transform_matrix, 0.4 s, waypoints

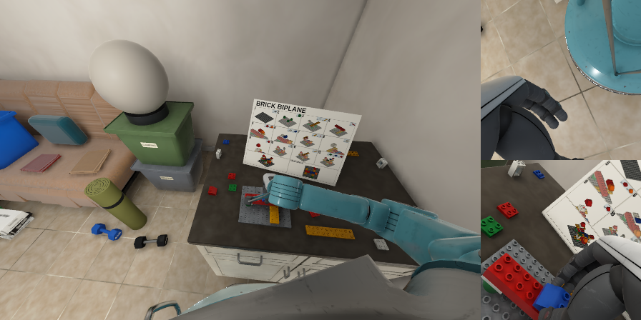R 380 -189 983, 0 0 -100, 95 -32 0, 25, tips 16 26 124, 20 66 125, 4 66 125. L -75 280 557, -69 6 -72, -73 -3 69, 52, tips 15 -13 124, 21 -80 125, 4 -80 125. Base. Head -14 47. Camera 107 -20 1500, 66 -17 -73, -25 -97 0
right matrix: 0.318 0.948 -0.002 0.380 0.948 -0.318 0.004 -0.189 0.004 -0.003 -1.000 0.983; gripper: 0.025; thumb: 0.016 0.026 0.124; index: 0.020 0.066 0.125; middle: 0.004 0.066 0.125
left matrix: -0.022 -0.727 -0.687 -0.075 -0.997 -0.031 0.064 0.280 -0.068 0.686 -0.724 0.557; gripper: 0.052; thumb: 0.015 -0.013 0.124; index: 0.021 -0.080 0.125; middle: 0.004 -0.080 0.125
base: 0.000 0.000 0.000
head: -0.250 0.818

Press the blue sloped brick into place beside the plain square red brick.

right matrix: 0.318 0.948 -0.001 0.381 0.948 -0.318 0.004 -0.189 0.003 -0.003 -1.000 0.978; gripper: 0.011; thumb: 0.019 0.057 0.113; index: 0.020 0.045 0.118; middle: 0.004 0.056 0.121
left matrix: -0.016 -0.730 -0.683 -0.075 -0.998 -0.034 0.060 0.280 -0.067 0.683 -0.728 0.557; middle: 0.004 -0.081 0.125
base: -0.001 0.000 0.000
